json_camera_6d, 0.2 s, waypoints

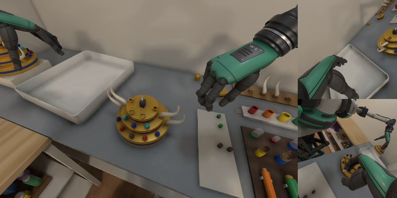R 161 10 293, -2 70 72, -98 12 -14, 24, tips 15 27 125, 24 67 125, 6 66 126, -10 40 66, -22 39 60. L -328 -124 369, -1 70 71, -57 58 -58, 96, tips 15 12 123, 21 -106 124, 4 -106 125, -13 -107 122, -28 -104 102. Base. Head -3 31. Camera 405, 1 -70 -72
{"right": {"position": [0.161, 0.010, 0.293], "rotation": [0.188, 0.706, -0.682, -0.982, 0.122, -0.144], "gripper": 0.024, "thumb": [0.015, 0.027, 0.125], "index": [0.024, 0.067, 0.125], "middle": [0.006, 0.066, 0.126], "ring": [-0.010, 0.040, 0.066], "little": [-0.022, 0.039, 0.060]}, "left": {"position": [-0.328, -0.124, 0.369], "rotation": [0.822, 0.413, -0.392, -0.569, 0.584, -0.579], "gripper": 0.096, "thumb": [0.015, 0.012, 0.123], "index": [0.021, -0.106, 0.124], "middle": [0.004, -0.106, 0.125], "ring": [-0.013, -0.107, 0.122], "little": [-0.028, -0.104, 0.102]}, "base": [0.000, 0.000, 0.000], "head": [-0.052, 0.540]}

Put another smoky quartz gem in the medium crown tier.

{"right": {"position": [0.199, 0.029, 0.292], "rotation": [0.339, 0.676, -0.654, -0.941, 0.237, -0.243], "gripper": 0.024, "thumb": [0.015, 0.027, 0.124], "index": [0.024, 0.067, 0.125], "middle": [0.006, 0.066, 0.126], "ring": [-0.010, 0.040, 0.065], "little": [-0.021, 0.039, 0.060]}, "left": {"position": [-0.328, -0.124, 0.369], "rotation": [0.822, 0.413, -0.391, -0.569, 0.584, -0.579], "gripper": 0.096, "thumb": [0.015, 0.012, 0.123], "index": [0.021, -0.106, 0.124], "middle": [0.004, -0.106, 0.125], "ring": [-0.013, -0.107, 0.122], "little": [-0.028, -0.104, 0.102]}, "base": [0.000, 0.000, 0.000], "head": [-0.052, 0.540]}
